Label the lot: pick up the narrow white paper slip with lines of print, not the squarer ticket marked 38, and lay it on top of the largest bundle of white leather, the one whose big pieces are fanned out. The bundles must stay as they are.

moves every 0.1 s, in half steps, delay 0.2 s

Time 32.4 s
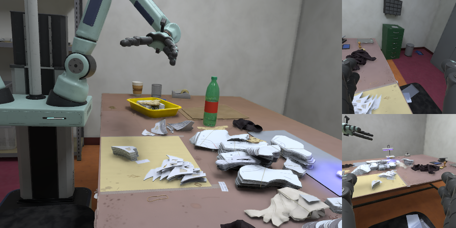C514 R352541454599507489488508401152t500408677i515590678m485590678e257459496 L482511499477524406404479518152t500592677i515409678m485409678e429440576

hold
Lt500490504i500505502m500505502
Lt500461512i500524509m500524509
Lt500421510i500551513m500551513
Lt500391491i500566510m500566510
Lt500394469i500559503m500559503
Lt500431469
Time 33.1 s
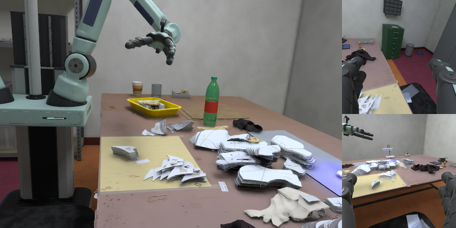C514 R352541454599507489488508401152t500408677i515590678m485590678e257459496 L482511499477524406404479518078t500540690i515440689m485440689e429440576

Lt500466478
Lt500475483
Lt500476483i500516498m500516498
L506504496503500499500t500480485
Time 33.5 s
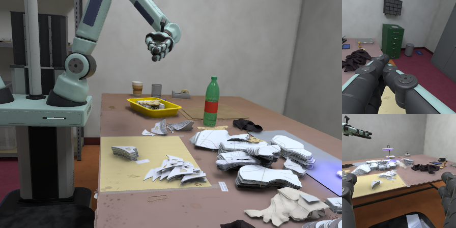C514 R352541454599507489488508401152t500408677i515590678m485590678e257459496 L482511499477524406404479518000t500476675i515471691m485471691e429440576

L514512488508498496500t500479483i500516498m500516498
L527522475513496492500t500479484i500517498m500517498
L539534464519496487500t500477481i500513498m500513498
L549544457524494483500t500476480i500512499m500512499
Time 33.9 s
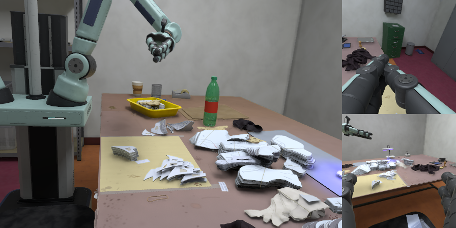C514 R352541454599507489488508401152t500408677i515590678m485590678e257459496 L485514497479530407403481515000t500477675i515471692m485471692e430440576

L558552451529492480500t500477480i500511499m500511499
L559556447531492481500t500476480i500512499m500512499
L559560445532490479500t500477480i500508499m500508499
L559562447532490479500t500475477i500509499m500509499
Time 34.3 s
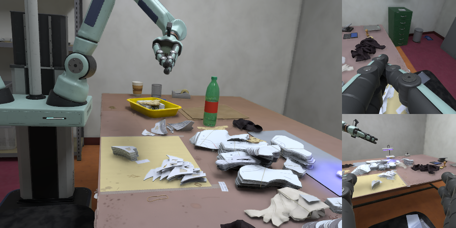C514 R352541454599507489488508401152t500408677i515590678m485590678e257459496 L495524488486547413401490510000t500477675i515470692m485470692e436442574

L556564449532490479500t500477479
L556564449532492479500t500473475i500510499m500510499
L554566450530492478500t500475477i500509499m500509499
L551564453528492478500t500475477
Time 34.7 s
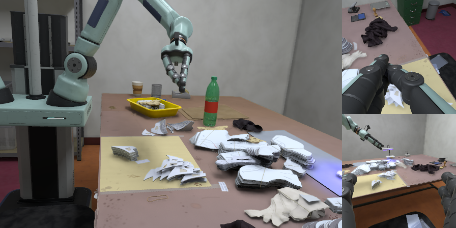C514 R352541454599507489488508401152t500408677i515590678m485590678e257459496 L509540476500569427400504504000t500479675i515471692m485471692e446447571

L546562456528492479500t500476477i500508499m500508499
L542560459525492481500
L539558462524492483500t500476477
L536556467522494484500t500479480
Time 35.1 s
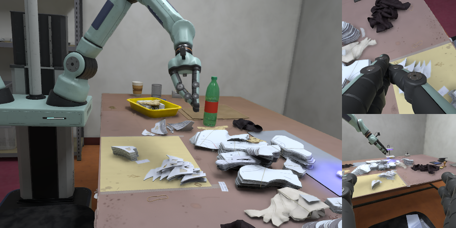C514 R352541454599507489488508401152t500408677i515590678m485590678e257459496 L520553467513580442401517501000t500480674i515472692m485472692e456453562

L533556469522494484500t500476477
L533560469522494484500t500476478
L533560469522494484500t500474477
L529556474521494486500t500475478
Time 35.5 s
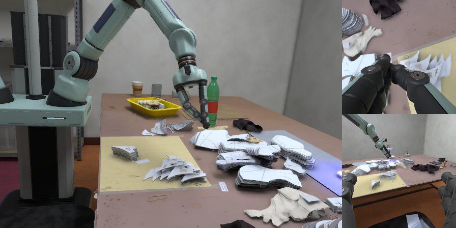C514 R352541454599507489488508401152t500408677i515590678m485590678e257459496 L526564461523586454403526501000t500482674i515474691m485474691e461459548

L526550479519494487500
L519540485514496490500
L512526489511498493500
L508512496506498496500i500504500m500504500
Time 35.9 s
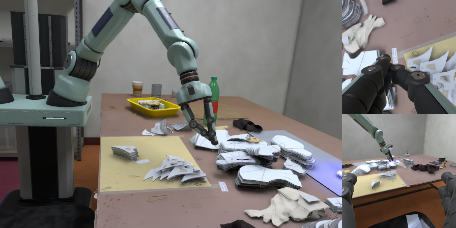C514 R352541454599507489488508401152t500408677i515590678m485590678e257459496 L532576456532589467406534502000t500482674i515474691m485474691e461466533

hold
L500500500501500498500
Lt500475478
L500500500t500476479
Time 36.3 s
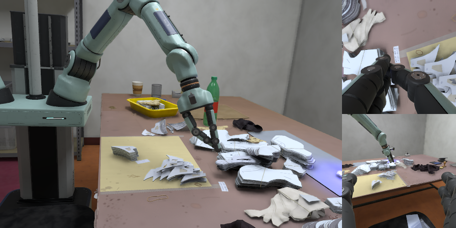C514 R352541454599507489488508401152t500408677i515590678m485590678e257459496 L534578455535589471407537502000t500481674i515474692m485474692e460467530

L504514495t500475478
L507530485t500476479
L510548476t500475478
L512560470t500476479
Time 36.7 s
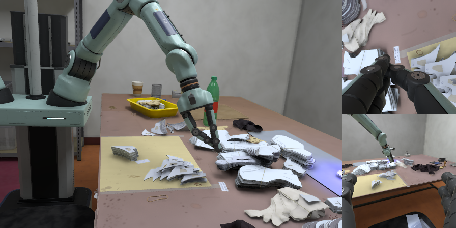C514 R352541454599507489488508401152t500408677i515590678m485590678e257459496 L534581453535589471407537502000t500481673i515473692m485473692e461469528

L511566472t500475479
L510564476t500476479
L509554484
L508544488
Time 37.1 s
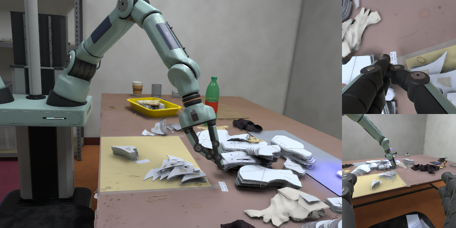C514 R352541454599507489488508401152t500408677i515590678m485590678e257459496 L536593448534589471407537502000t500480673i515473692m485473692e465479520

L504532493t500476479
L503520497
L503508499
L500502500
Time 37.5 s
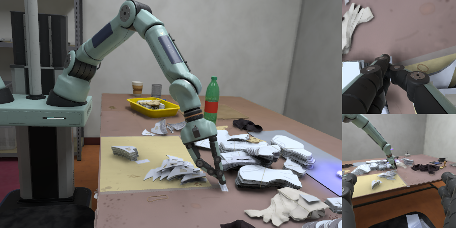C514 R352541454599507489488508401152t500408677i515590678m485590678e257459496 L538601446535589471407537502000t500480673i515473692m485473692e467484517

hold
Lt500476480
Lt500476479
L502502501t500476480
L504508499t500476479
L504512499
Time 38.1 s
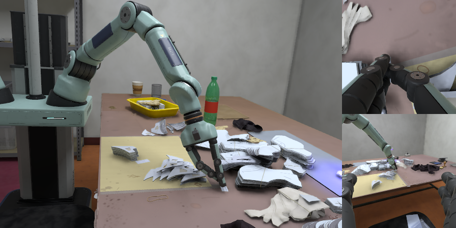C514 R352541454599507489488508401152t500408677i515590678m485590678e257459496 L538602446535589471407537502000t500480673i515473692m485473692e467484517

L504512501
L504510501t500475480i500506499m500507499
L499500502t500474481i500507499m500510499
Lt500474482i500508499m500512498
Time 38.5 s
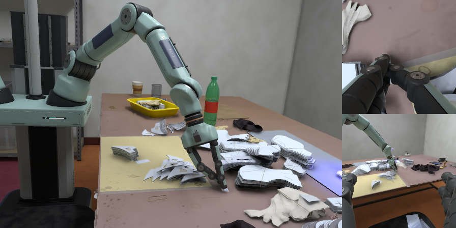C514 R352541454599507489488508401152t500408677i515590678m485590678e257459496 L539603445535589471407537502000t500480674i515473692m485473692e467486516

L500500500t500473481i500509499m500515498
Lt500473481m500513498
Li500511499
Lt500478485m500510499
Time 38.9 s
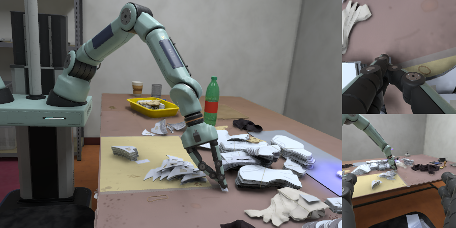C514 R352541454599507489488508401152t500408677i515590678m485590678e257459496 L539603446535589471407537502000t500477675i515471692m485472692e467485516

Lt500478484m500510499
L500502500t500479485i500511499m500510499
L497502497t500480486
L494502494500498500500t500480487i500512499m500513499
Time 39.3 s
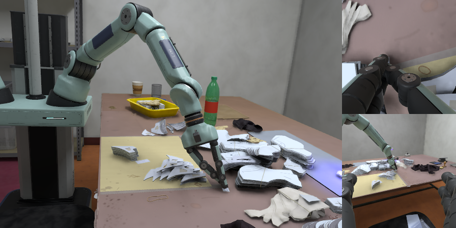C514 R352541454599507489488508401152t500408677i515590678m485590678e257459496 L539604446535589471407537502000t500476675i515470692m485469692e467486516

L486500485500496500500m500516498
L480500477500494500500m500518498
L474502471497490501500t500483489i500512499m500518497
L466502462497486501500i500512499m500523496
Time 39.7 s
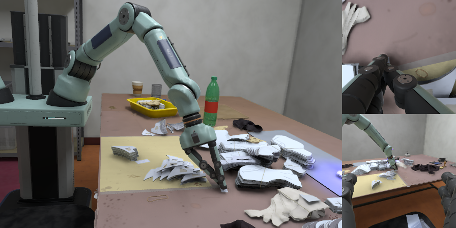C514 R352541454599507489488508401152t500408677i515590678m485590678e257459496 L536604443536589472407537499000t500475675i515469692m485469692e465486513

L459500458498482499500t500483489m500524496
L451502455498478499500i500512499m500529494
L448502458496474499500m500534492
L444502465496470499500t500484490i500513499
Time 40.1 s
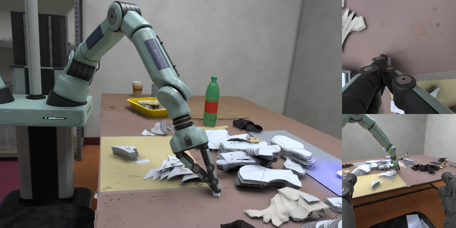C514 R352541454599507489488508401152t500408677i515590678m485590678e257459496 L528604435539588474408537487000t500475674i515468692m485471691e455486503

L441502473496468501500i500512499m500536491
L440502479496466501500i500513499m500538489
L441502487496466499500i500512499m500540489
L439504493496466499500t500483489m500541488
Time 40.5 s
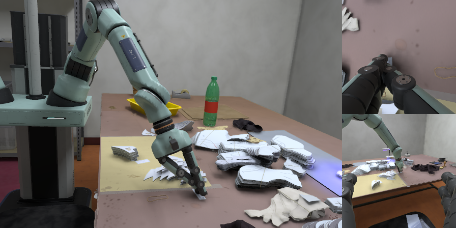C514 R352541454599507489488508401152t500408677i515590678m485590678e257459496 L517603429544588481414536465000t500476675i515469692m485474691e438487492

L439504500494464498500t500482488m500542487
L442504505494462498500m500543486
L443504507494462498500m500545486
L444504510496460499500m500546485
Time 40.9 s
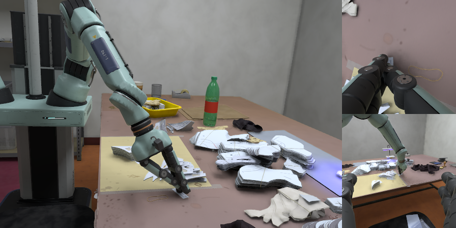C514 R352541454599507489488508401152t500408677i515590678m485590678e257459496 L503603428550586490428536440000t500476675i515469692m485476691e420488485

L446504512496460499500m500547484
L446504512495460496500m500549483
L445504514495462496500i500512499m500550482e439520487
L445504514495462496500m500551481
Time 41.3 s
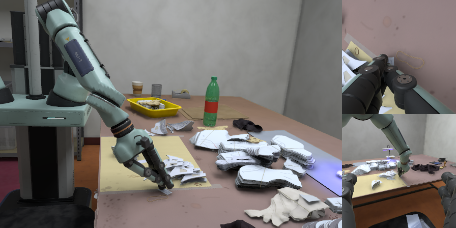C514 R352541454599507489488508401152t500408677i515590678m485590678e257459496 L493603430553585500446535424000t500476675i515469692m485476691e405492480

L447504515497462497500m500552481
L445504514497462497500t500482488m500553480
L446504516497462497500m500555479
L446504518495464496500m500532491
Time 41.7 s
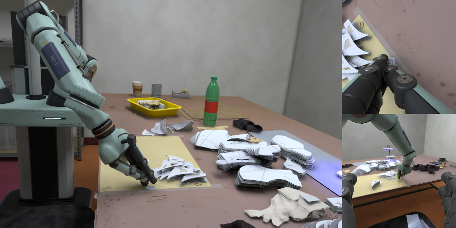C514 R352541454599507489488508401152t500408677i515590678m485590678e257459496 L481602434554583514472533410000t500477676i515470692m485478691e393496478

L447506521495466496500i500512499m500518496
L448504523497466497500m500515497
L451504528499468497500m500519496
L450504530496472499500t500482488i500511499m500522496
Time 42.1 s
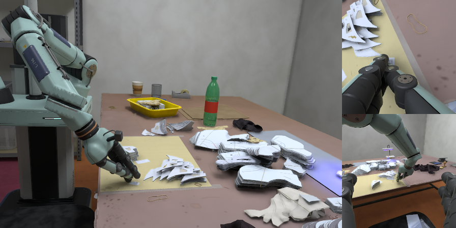C514 R352541454599507489488508401152t500408677i515590678m485590678e257459496 L470602438553582524496531405000t500476675i515470692m485474691e383500478

L452504533497474497500m500525495
L454504533499478497500m500526494
L461504530500484500500m500527494
L469504526500488500500m500529494
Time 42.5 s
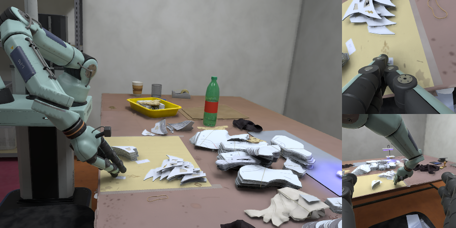C514 R352541454599507489488508401152t500408677i515590678m485590678e257459496 L460602445550581531512529405000t500476675i515469692m485475691e375501480

L477502520500490500500m500525495
L483502513500494500500m500518497
L491502510m500517497
Lm500520496
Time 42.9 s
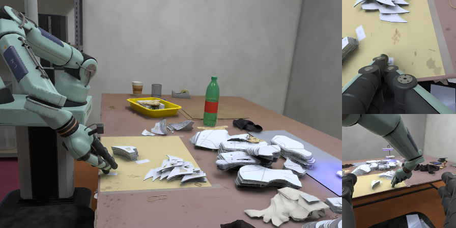C514 R352541454599507489488508401152t500408677i515590678m485590678e257459496 L456602448549581533517528406000t500476675i515469692m485474691e371500481

Lm500522496
Lm500525495
Lm500528494
L498502499500498500500m500529493
L492502498500496500500m500531493
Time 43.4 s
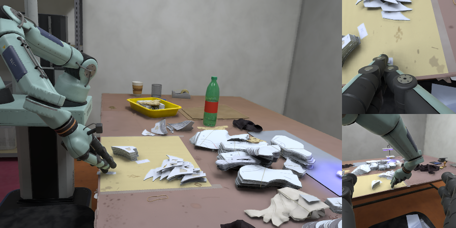C514 R352541454599507489488508401152t500408677i515590678m485590678e257459496 L455602449548581534518529406000t500476675i515469692m485474691e370500481

L487502496500496500500m500533492
L483502495498496499500m500535491
L485502495498496499500m500536490
L490502497499496502500m500538489
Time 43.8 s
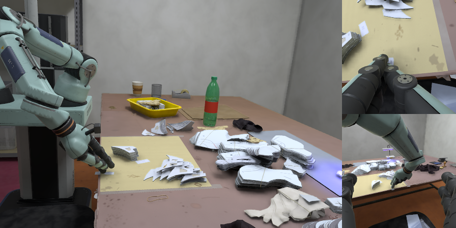C514 R352541454599507489488508401152t500408677i515590678m485590678e257459496 L453602448548580535520529406000t500476675i515469692m485475691e369501481

L494502498m500540489
L498500499m500524495
L498494499m500515497
L500484500m500509499
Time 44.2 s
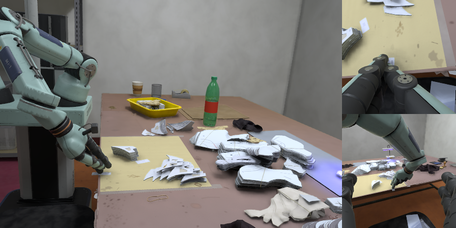C514 R352541454599507489488508401152t500408677i515590678m485590678e257459496 L451602448547581536521529407000t500476675i515470692m485475691e369501481

L498474499m500507499
L492470499
L486472498m500508499
L482478496t500484488i500511499
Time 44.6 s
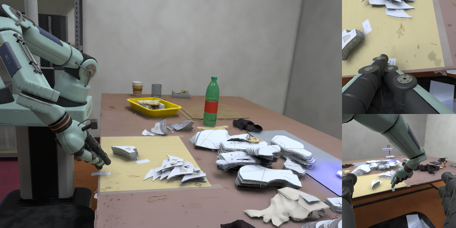C514 R352541454599507489488508401152t500408677i515590678m485590678e257459496 L450597448547581535521528407000t500475675i515469692m485472691e368498483

L487486496t500484487m500510499
Li500511499m500511499
L500500500t500482485m500509499
Lt500481484m500510499
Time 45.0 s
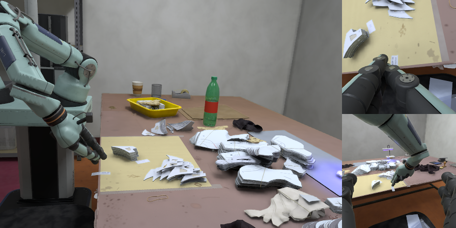C514 R352541454599507489488508401152t500408677i515590678m485590678e257459496 L448594447547581535521529407000t500477675i515470692m485472692e367496484

Lt500482484m500511499
Lt500491491i500505500m500506500
Lt500519505i500486500m500487500
Lt500559512i500465497m500464497
Lt500598505i500441489m500440489
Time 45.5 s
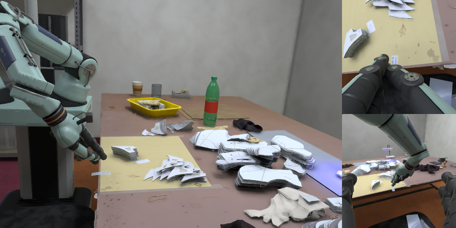C514 R352541454599507489488508401152t500408677i515590678m485590678e257459496 L448594447547581536522529407000t500480674i515471692m485473691e367497484

Lt500599495i500447487m500452490
Lt500565488i500467489m500472492
Lt500530491i500486494m500483494
hold
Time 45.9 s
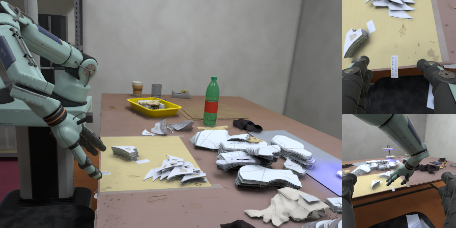C514 R352541454599507489488508401152t500408677i515590678m485590678e257459496 L448594447547581536522529407136t500576681i515416683m485421684e367497484

Lt500502500
Le510488501
Lm500499499e527474502
Le535468503
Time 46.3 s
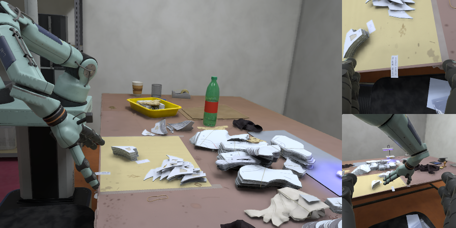C514 R352541454599507489488508401152t500408677i515590678m485590678e257459496 L448594447547581536522529407152t500593675i515409679m485409680e368496484

Li500500499m500500499e539470504
Lt500499501i500501499m500500499e539470504
Le541472505
Lm500500499e541474505
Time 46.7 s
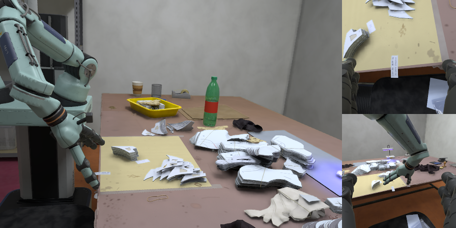C514 R352541454599507489488508401152t500408677i515590678m485590678e257459496 L448595447547581536522529407152t500593676i515410679m485409679e376489485

Le542478505
Le542478505
L496500501503502499500t500497500i500503500m500503500e525488502
L488502498506508496500t500493500i500506500m500506500e490504499
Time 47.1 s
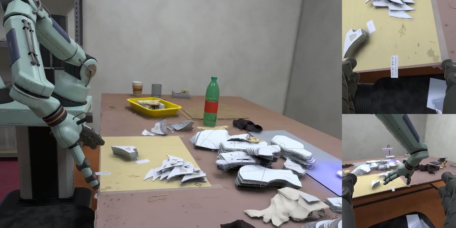C514 R352541454599507489488508401152t500408677i515590678m485590678e257459496 L448594447547581536522529407152t500592676i515410678m485410678e384484486

L482508498509516492500t500490500i500509500m500509500
L476512503514522490500t500489500i500510500m500510500
L477514507517524487500t500490500i500510500m500511500
L478516510517524487500t500492500i500510500m500511500
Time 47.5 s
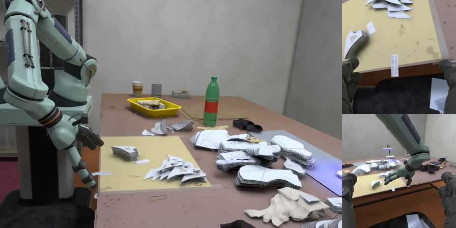C514 R352541454599507489488508401152t500408677i515590678m485590678e257459496 L445596447554576535513534407140t500582677i515420679m485419678e379486485

L479518512517524487500t500494500i500510500m500511500
L481518515516524488500t500495500i500510500m500511500
L484520518519524487500t500494500i500510500m500511500
L486520517519524487500t500493500i500510500m500511500
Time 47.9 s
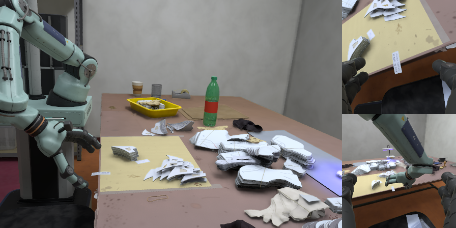C514 R352541454599507489488508401152t500408677i515590678m485590678e257459496 L441599449566567534502543410121t500574677i515430679m485431678e368492485

L488522519516524488500t500492500i500510500m500511500
L491520520516524488500t500492500i500510500m500511500
L495520523517524487500t500492500i500511500m500511500
L501520523517524487500t500491500i500511500m500512500
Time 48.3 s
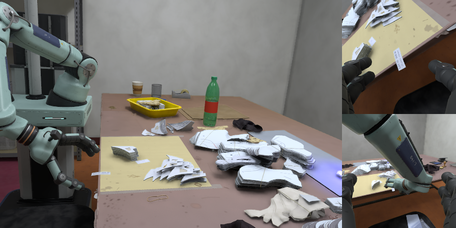C514 R352541454599507489488508401152t500408677i515590678m485590678e257459496 L439603453577557529491555417100t500565677i515442679m485444678e357499487

L506518521514522490500t500491500i500511500m500512500e468524509
L513514519511516493500t500491500i500511500m500511500e487514502
L517510518t500491500i500505500m500505500e499508497
L519506514503502499500t500491500i500506500m500504500e506502496
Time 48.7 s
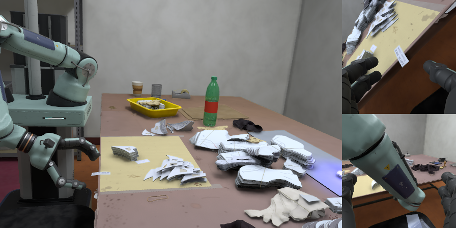C514 R352541454599507489488508401152t500408677i515590678m485590678e257459496 L440607458586546521483566426074t500554677i515456679m485459678e350504488

L517502507t500490500i500505500
L513500504t500490500
L508500502t500495499i500505499m500505499
Lt500499499i500501499m500501499
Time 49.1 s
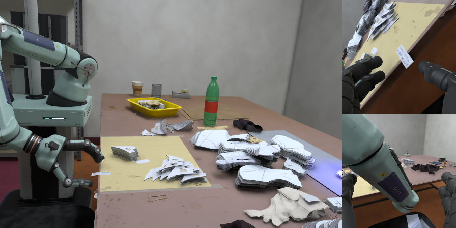C514 R352541454599507489488508401152t500408677i515590678m485590678e257459496 L444608460587545520482567427058t500543677i515462679m485463678e351505488

Lt500498500
Li500499500
hold
L500496500t500498500i500503500m500503501
L501492498t500495500i500507500m500506501e492498506
L501488496t500492500i500510500m500510500e489498507
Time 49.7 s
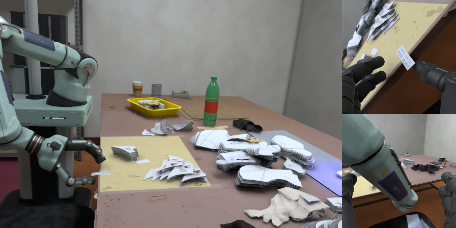C514 R352541454599507489488508401152t500408677i515590678m485590678e257459496 L444607460587545521482566427052t500538677i515464678m485464678e351505488

L500490494t500490500i500511500m500511500e487502506
L499492491t500489500i500512500m500512500e490504505
L497494489t500489500i500506500m500506500
L497496491t500494500i500505500m500505500
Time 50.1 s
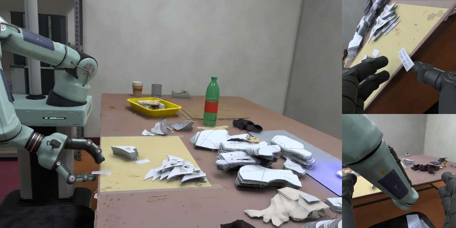C514 R352541454599507489488508401152t500408677i515590678m485590678e257459496 L444605459587545520482566427033t500530677i515474678m485474678e349505489

L499498491t500494500i500504500m500504500
L499500489t500497499i500504499m500504499e491510501
L499500489t500499500i500501500m500501500e484516503
L500498494t500499500i500501500m500501500
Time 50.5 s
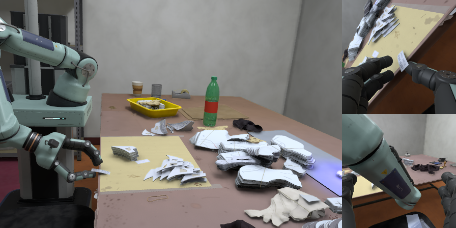C514 R352541454599507489488508401152t500408677i515590678m485590678e257459496 L443605457587545521482566427018t500521677i515481678m485481678e349506489

hold
hold
L500500500t500497500i500502500m500503500
Lt500495500i500505500m500505500
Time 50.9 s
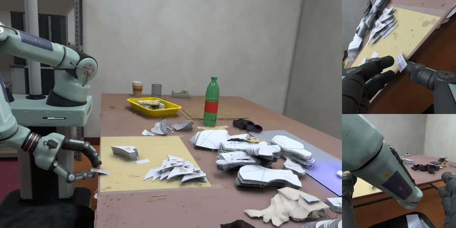C514 R352541454599507489488508401152t500408677i515590678m485590678e257459496 L443605455587545521482566427014t500519677i515483678m485482678e347507489

Lt500495500m500505500
Lt500495500i500505500m500505500
Lt500495500i500505500m500505500
Lt500495500i500505500m500505500
L500496500t500495500i500505500m500505500
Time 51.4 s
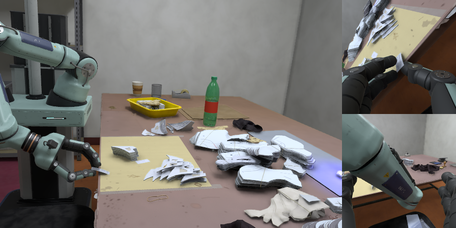C514 R352541454599507489488508401152t500408677i515590678m485590678e257459496 L443605455587545521482566427002t500513677i515488678m485488678e347507489

L502488501t500497499i500502499m500502499e492498506
L504476501t500491496i500506497m500507497e486494512
L508464502t500485492i500512494m500512494e487484515
L514454502t500480490i500516493m500516493
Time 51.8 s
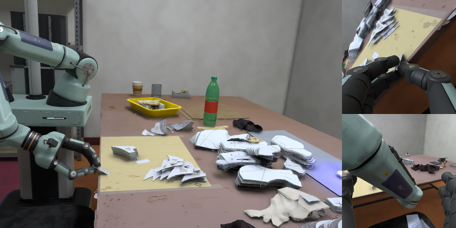C514 R352541454599507489488508401152t500408677i515590678m485590678e257459496 L444601456587545520482566427000t500507676i515492677m485494677e346507490

L522448505
L525454506
L522466505t500483491
L514480502
